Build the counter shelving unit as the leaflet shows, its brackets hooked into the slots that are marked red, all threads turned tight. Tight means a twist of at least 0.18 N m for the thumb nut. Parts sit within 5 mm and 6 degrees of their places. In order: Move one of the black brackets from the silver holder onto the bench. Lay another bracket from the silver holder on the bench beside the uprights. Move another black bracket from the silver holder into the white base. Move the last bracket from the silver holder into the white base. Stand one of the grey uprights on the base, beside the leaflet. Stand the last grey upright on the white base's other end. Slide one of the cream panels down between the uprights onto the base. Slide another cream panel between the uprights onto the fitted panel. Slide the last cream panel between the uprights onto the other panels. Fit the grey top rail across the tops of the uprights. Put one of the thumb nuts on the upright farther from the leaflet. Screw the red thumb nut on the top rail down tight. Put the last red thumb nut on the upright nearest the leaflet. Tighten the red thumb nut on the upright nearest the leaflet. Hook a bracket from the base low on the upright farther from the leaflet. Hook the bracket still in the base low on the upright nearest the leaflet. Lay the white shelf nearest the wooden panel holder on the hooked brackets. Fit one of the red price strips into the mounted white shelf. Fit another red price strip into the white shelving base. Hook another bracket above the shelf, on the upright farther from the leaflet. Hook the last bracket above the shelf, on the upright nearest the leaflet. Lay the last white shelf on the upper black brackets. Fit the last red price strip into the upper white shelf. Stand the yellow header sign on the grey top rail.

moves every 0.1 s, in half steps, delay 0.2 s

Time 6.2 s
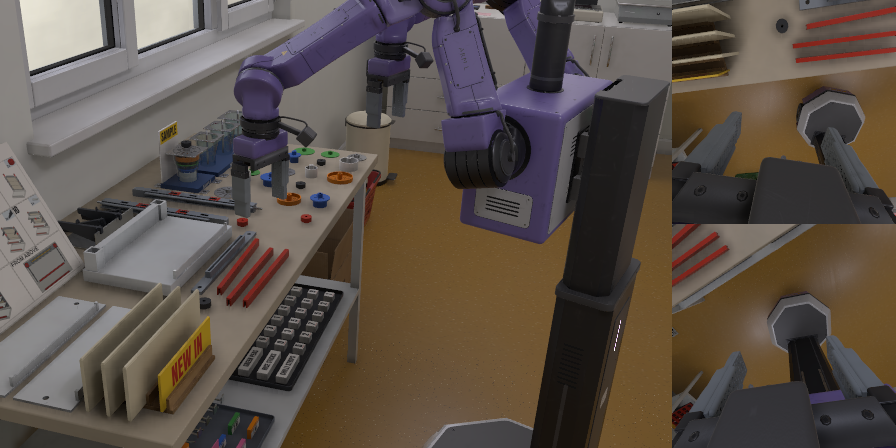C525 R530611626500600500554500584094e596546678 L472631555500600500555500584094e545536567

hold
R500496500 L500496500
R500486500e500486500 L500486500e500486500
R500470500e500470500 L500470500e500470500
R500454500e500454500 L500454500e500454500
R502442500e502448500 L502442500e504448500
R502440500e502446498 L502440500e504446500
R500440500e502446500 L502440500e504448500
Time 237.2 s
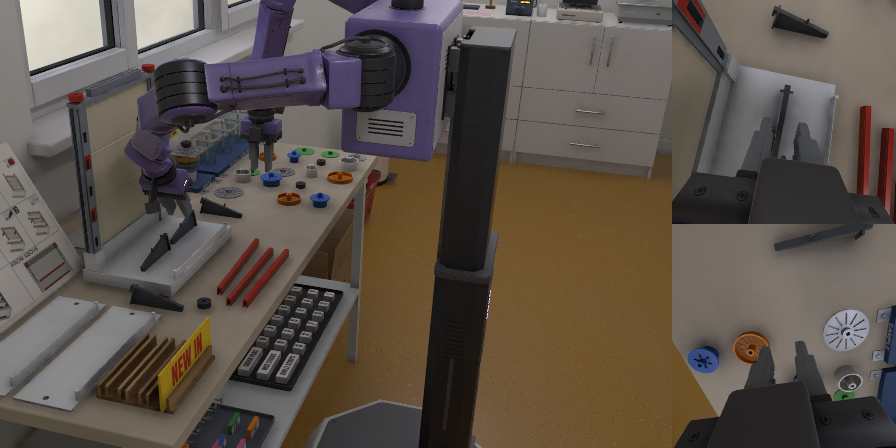C525 R459668700500600500404500526027e482538670 L420667630514583553596500473027e444576538

L508558538
L508558540
L508550532
L506538524
L504522512
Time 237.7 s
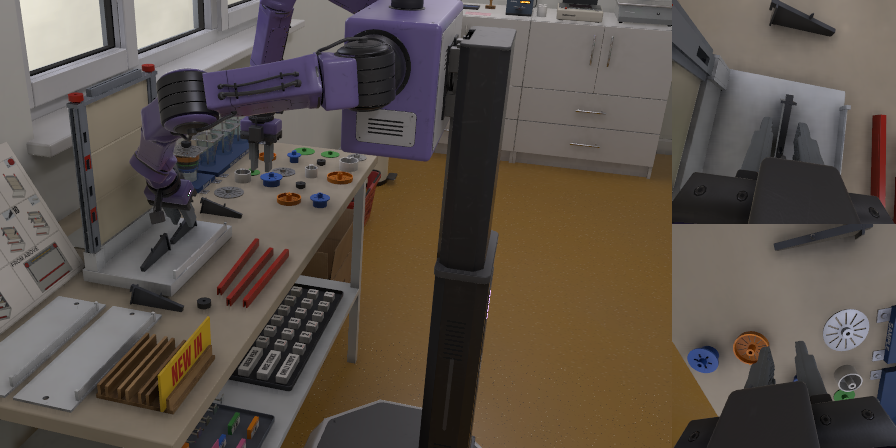C525 R459668700500600500404500526027e482538670 L421677636515584552596500472027e443581545

hold
hold
hold
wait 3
L500498500
hold
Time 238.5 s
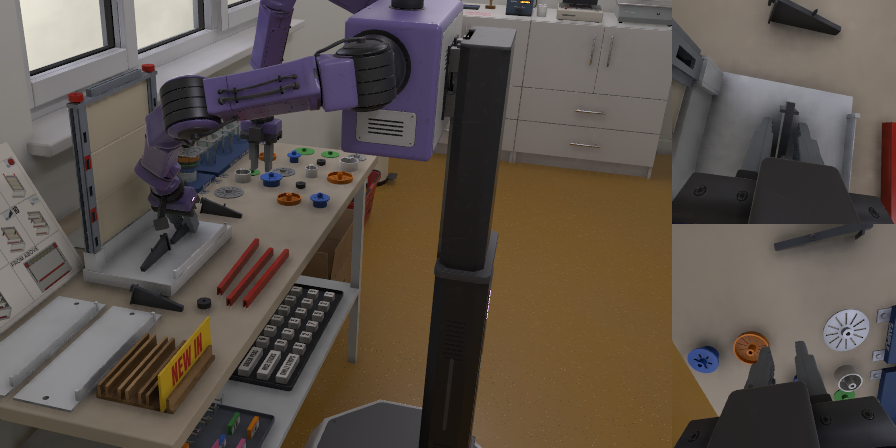C525 R459668700500600500404500526027e482538670 L421681638515584552596500472027e443585549

hold
hold
L502500500500500500473
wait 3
Le502508496
Le504518490
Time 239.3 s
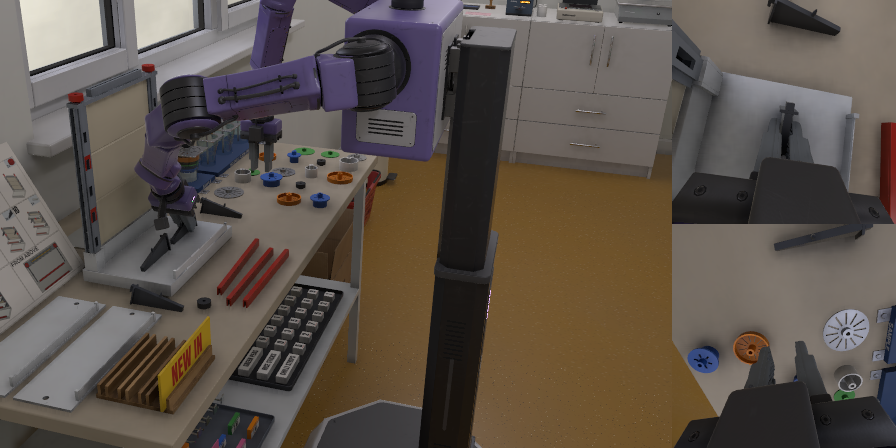C525 R459668700500600500404500526027e482538670 L422681638515584552596500472011e443585549

Le508528482
L500500500e510536480
L500496500e512534478
L500480500e506514480
L498458500e500488480
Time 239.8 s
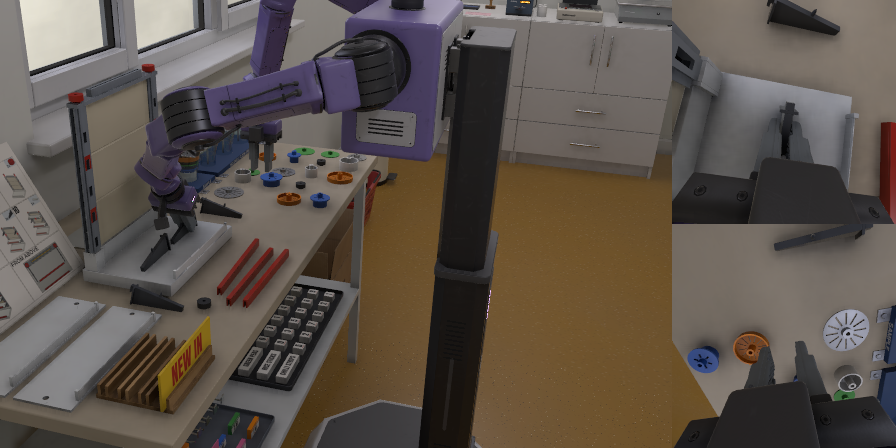C525 R459668700500600500404500526027e482538670 L422681638515584552596500472011e444589546

L498436500
L500426502498496500500
L502440508490476494500
L502460514482452490500
L502476518476434486500e486422546
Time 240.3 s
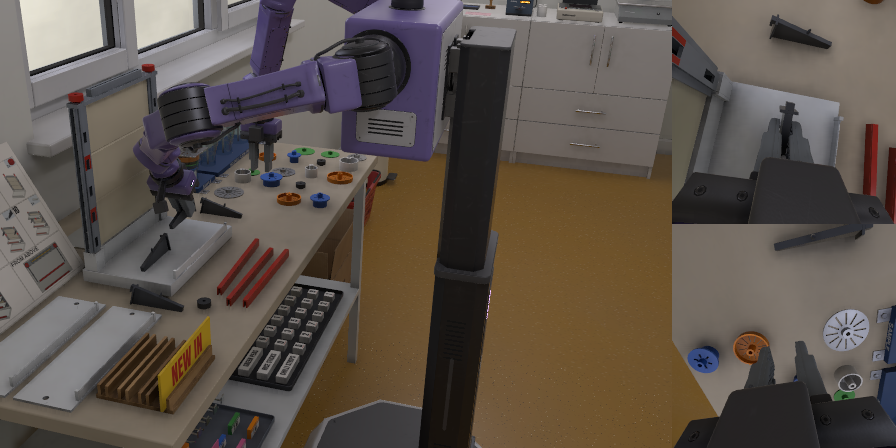C525 R459668700500600500404500526027e482538670 L422670638514584552597500474011e444586542

Re500500502 L502480520472428486500e490418562
L502480518474424488500e496416572
L502478518478422492500e504410578
L502478516480422494500
L502478518482420496500
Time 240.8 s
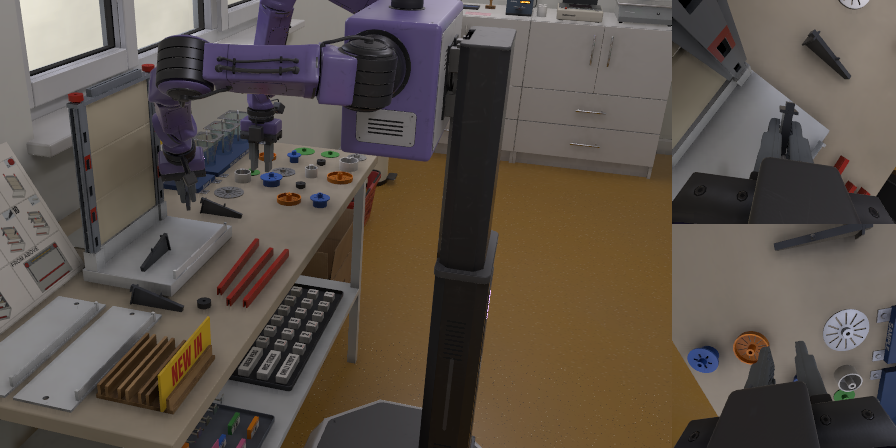C525 R459668700500600500404500526027e483538670 L422664642499592539597491524011e442569552

L502478518486420498500
L502478518488420500500e537436592
L500476516492420504500e541446588
L498478516492420506500e538464578
L492482516494432506500e532480564
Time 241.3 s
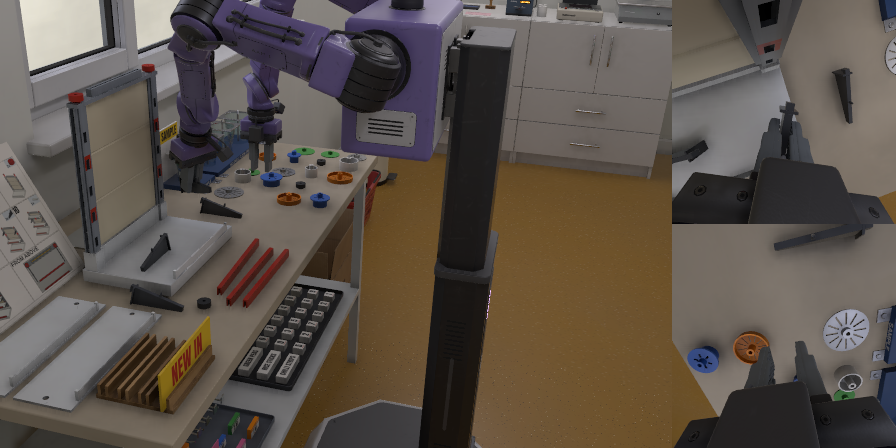C525 R459668700500600500404500526027e483538670 L422659646482596522566495575011e447552571

L484490516496446506500e522500550
L468502516498466504500
L460510514
L466510510
L482506504
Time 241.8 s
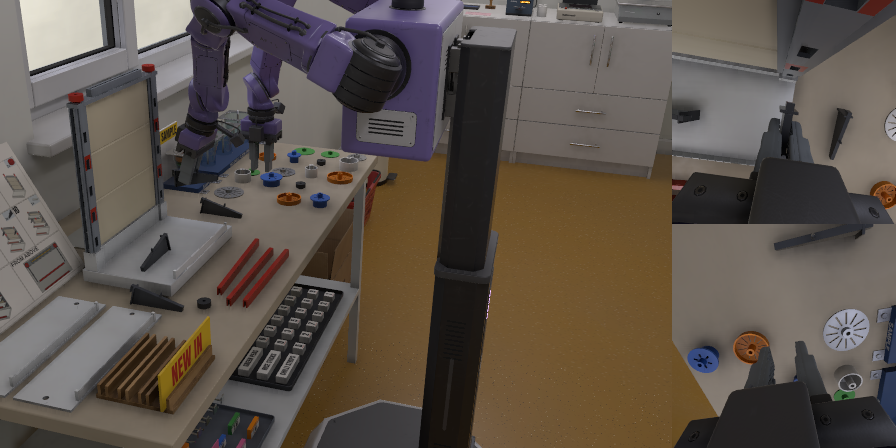C525 R459668700500600500404500526027e483538670 L418657650471595508528501596011e453548585

hold
hold
hold
L490498504500500496500
L480498506500502494500
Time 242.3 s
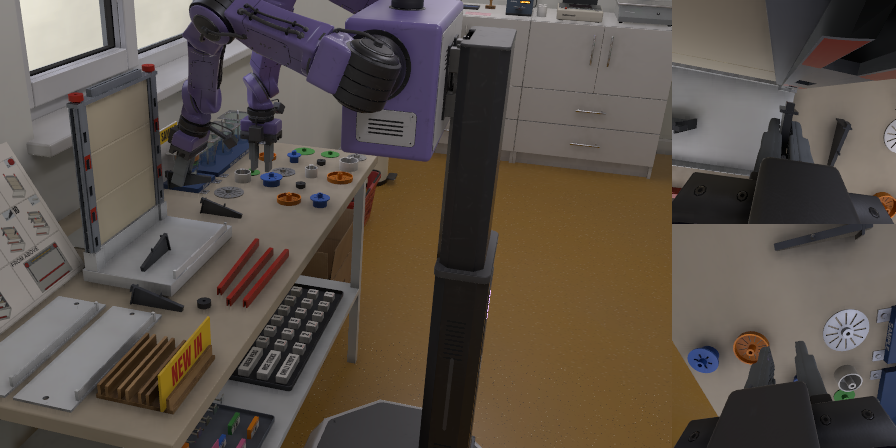C525 R459668700500600500404500526027e483538670 L415658651471595508528500596011e452552586

L476498506500502494500
L478498504
L486498504
hold
hold
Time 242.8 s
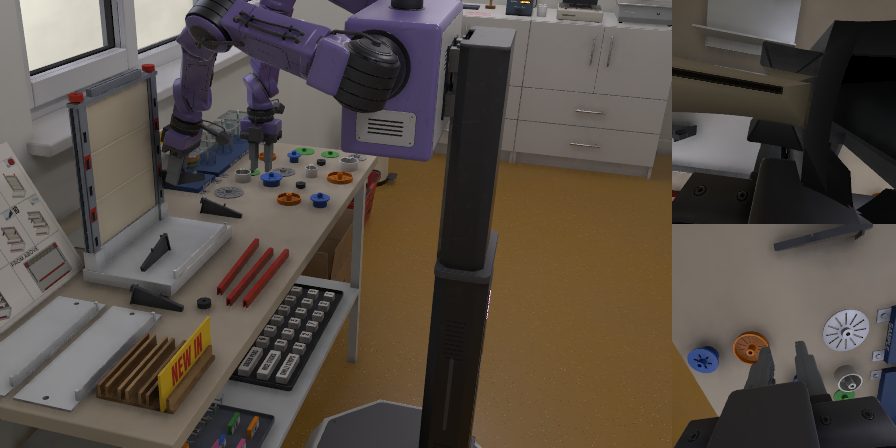C525 R459668700500600500404500526027e483538670 L411658652474596508529500596011e451555584

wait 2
L496500502
L492500502
L492500502
L496502502
L498508500
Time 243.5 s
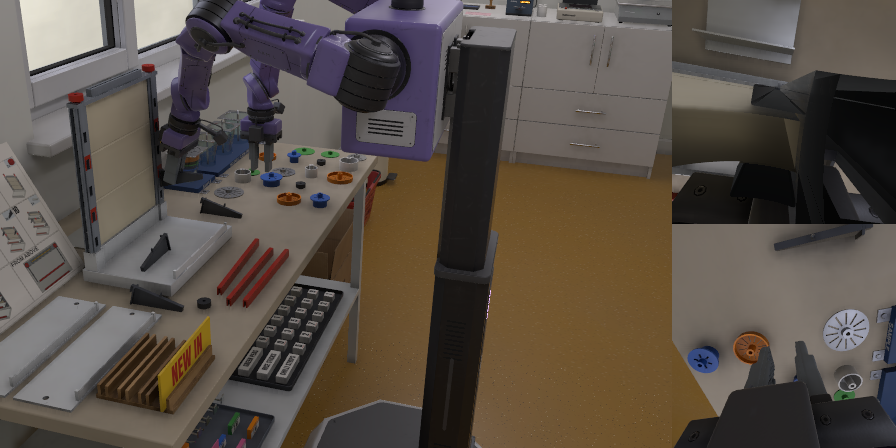C525 R459668700500600500404500526027e483538670 L410658652474596508529500596011e451556585

L498516500
L498518500
L498512502
L498506500
hold
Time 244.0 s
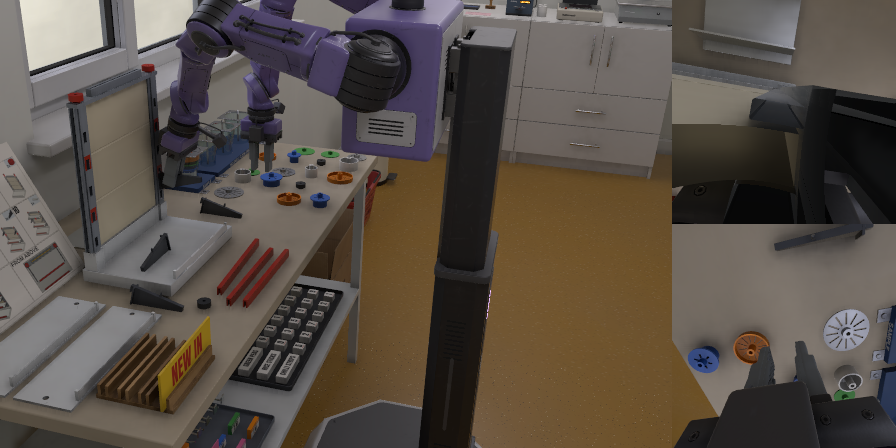C525 R459668700500600500404500526027e483538670 L410660652474596508529500596011e451558585

hold
hold
L498502500500500500516
L498500500
hold
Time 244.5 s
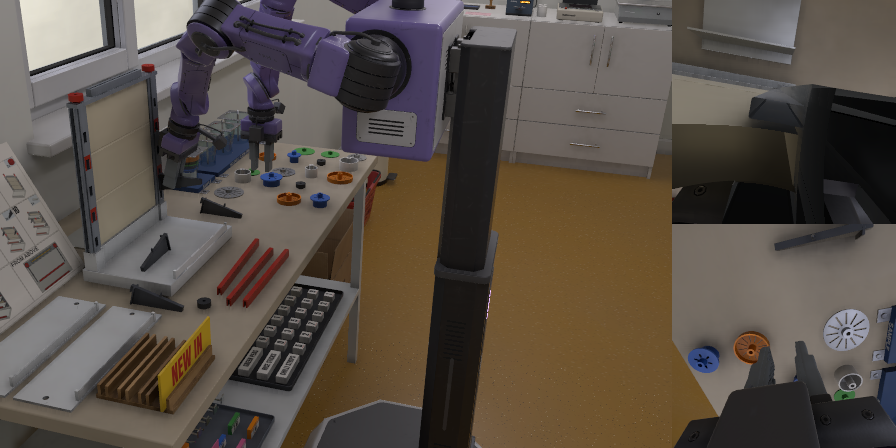C525 R459668700500600500404500526027e483538670 L410661652474596508529500596011e451558585

L502494500
L510476498
L516458496e502464486
L520442494e504452482
L522438486500504498500e502448470
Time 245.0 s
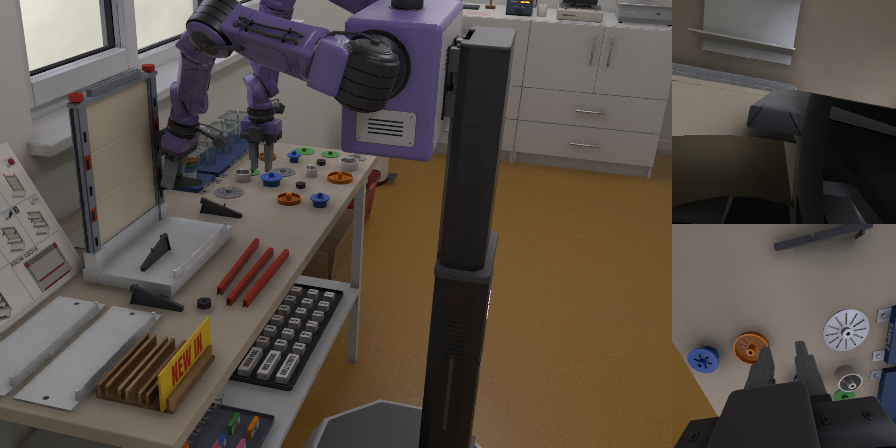C525 R459668700500600500404500526027e483538670 L410660652474596508529500596027e451557585

L520438456502528496500e490444426
L520444420506556494500e475452372
L513460394510578494500e467480330
L505482380512586496500e471514314
L491516376514586498500e481554314
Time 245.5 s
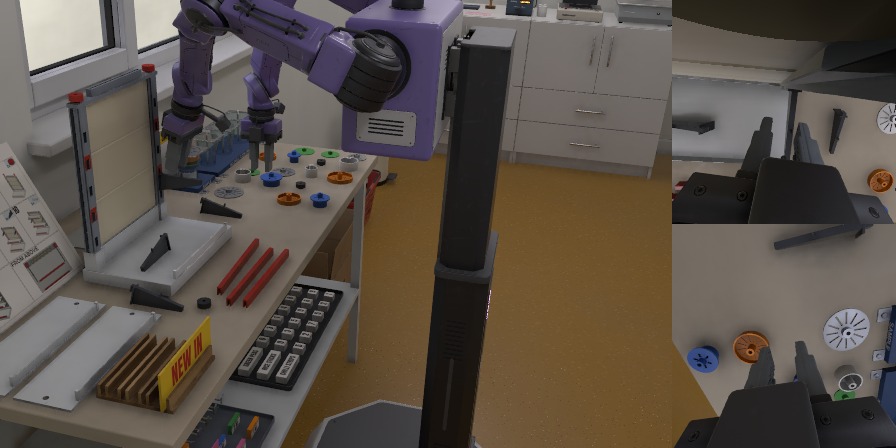C525 R459668700500600500404500526027e483538670 L414647646476596513542498591027e449545573

L481546374516586502500e493586324
L475566372518584504500e509608336
L475572374520584506500e523614358
L481570390522582510500e531608388
L491564412526582514500
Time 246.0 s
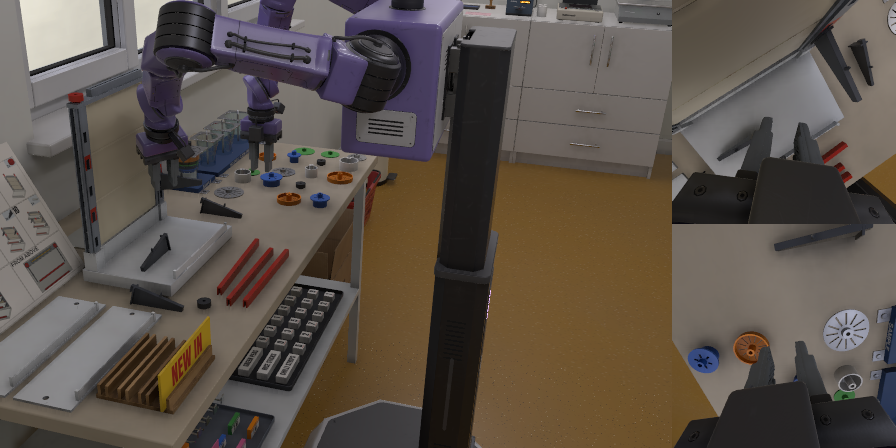C525 R459668700500600500404500526027e483538670 L413650619493594534588490547027e446557534

L500560430530582518500
L504554440530578518500
L502538460522554514500
L502520480512528508500
hold
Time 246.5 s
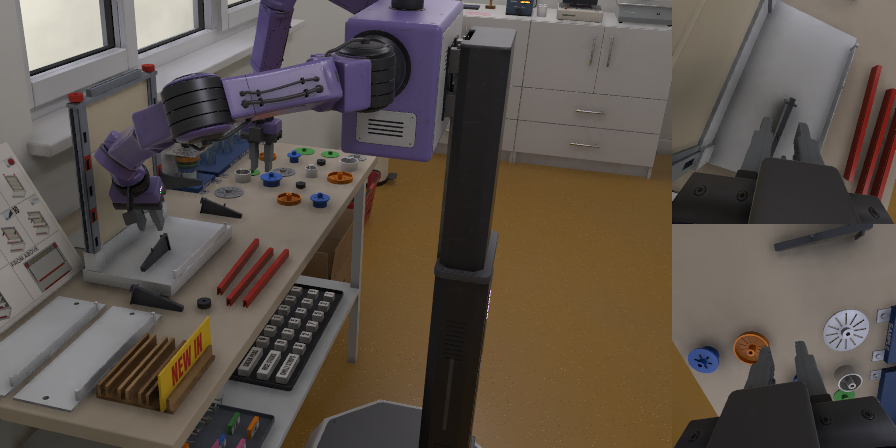C525 R459668700500600500404500526027e483538670 L411664600511586551599496486027e453578516

L500500500
hold
L500504502
L502522514
L506544526500502500500
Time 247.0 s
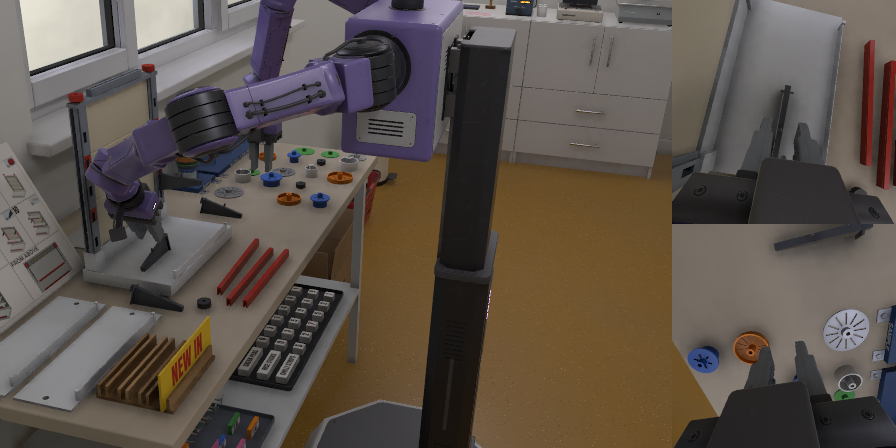C525 R459668700500600500404500526027e483538670 L411667597515583554596500474027e454581515

L508558536
L508560538
L508550532
L508536524
L504520514
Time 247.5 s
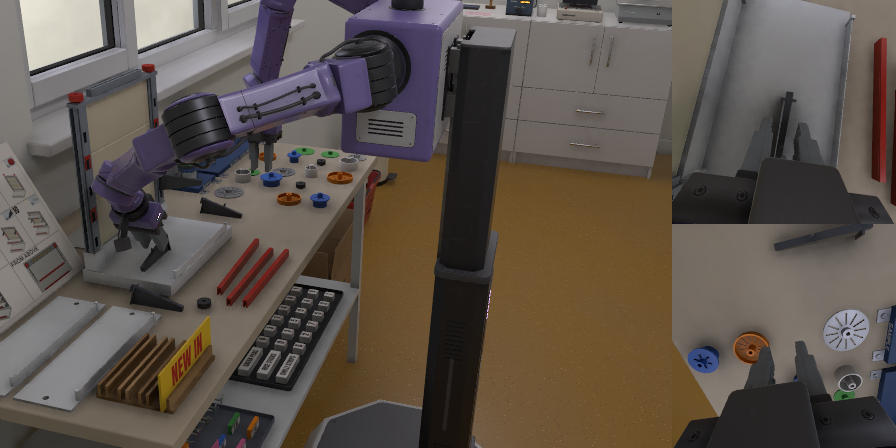C525 R459668700500600500404500526027e483538670 L412676602515583553596500472027e451585520

L502510506
hold
hold
hold
L500498500500500500473
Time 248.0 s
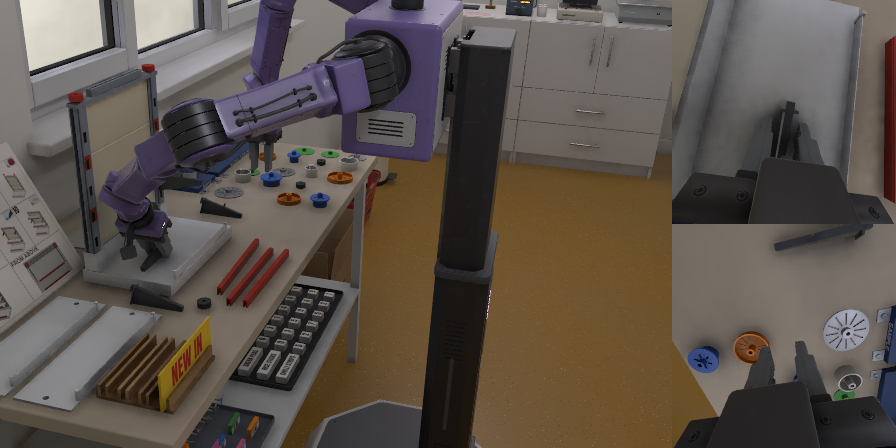C525 R459668700500600500404500526027e483538670 L413681606515583553596500473027e450588524

hold
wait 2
L500496500
L500480500e504494490
L500458500e504484484
L500438500
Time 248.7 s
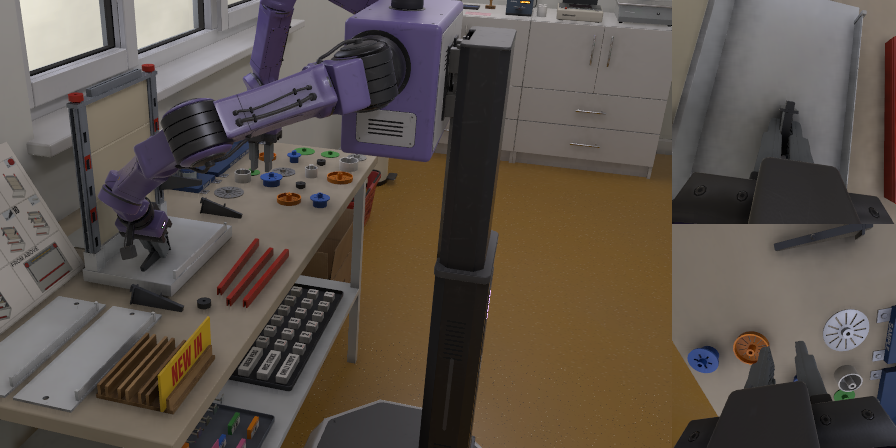C525 R459668700500600500404500526027e483538670 L413680606515583553596500473011e450588524

L500428498498496500500
L494440488490476496500
L490458476480452490500
L486474468474434486500
L484480464472428484500e498442496
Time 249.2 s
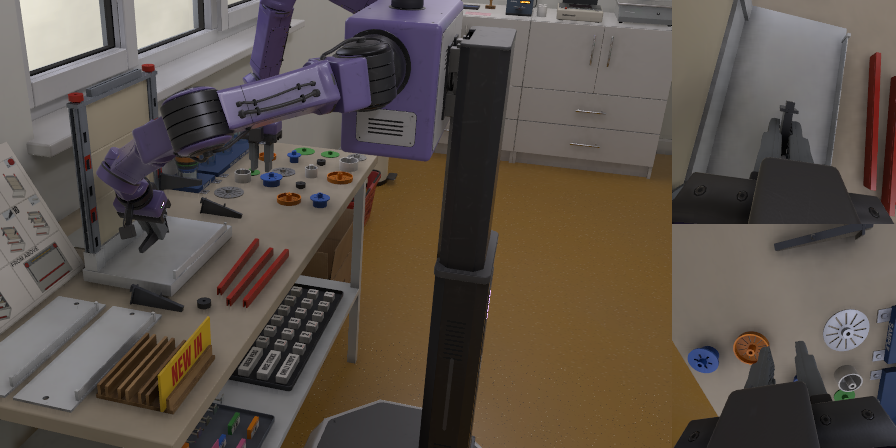C525 R459668700500600500404500526027e482538670 L412669605513584552597500477011e451581519

L482480462474426486500
L482480462478424490500
L482478464480422492500
L484480464482420494500e498438516
L482478462484420496500e500442516
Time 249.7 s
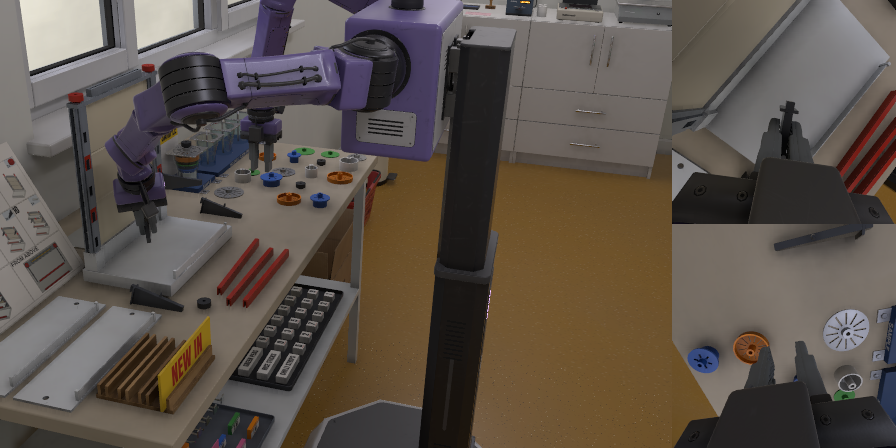C525 R459668700500600500404500526027e483538670 L409664597497592538595490530011e451568518

L482478462486420500500e500446520
L482478464488420502500e502446520
L480480466490422506500
L476484472494432506500
L470492480494446504500
